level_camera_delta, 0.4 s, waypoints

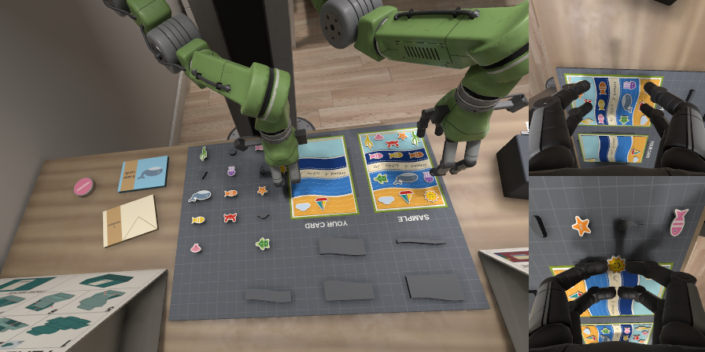R -29 580 323, 8 100 1, -3 -1 100, 22, tips 19 -19 132, 18 19 131, -18 8 127, -18 -9 127. L 278 535 317, 0 100 0, 3 0 -100, 76, tips 18 46 147, 18 -46 147, -18 -46 147, -18 46 147. Base. Camera 1415, -13 88 47, 99 15 0

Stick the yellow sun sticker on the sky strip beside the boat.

R598502440499500499485t500507496i500489495m500500500r500500500 L500500500500500500501t500500500i500499500m500499500r500500500 B500500500
